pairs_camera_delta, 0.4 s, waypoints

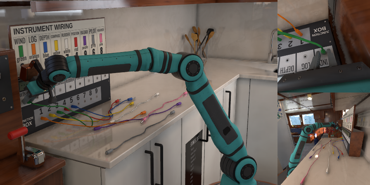R -451 31 1449, -65 54 53, -50 22 -84, 23. Camera 541, -2 -97 -25

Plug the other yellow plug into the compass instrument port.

position x=+45 y=-29 z=-8 rotation rx=+0.4 ry=+1.3 rz=+0.1
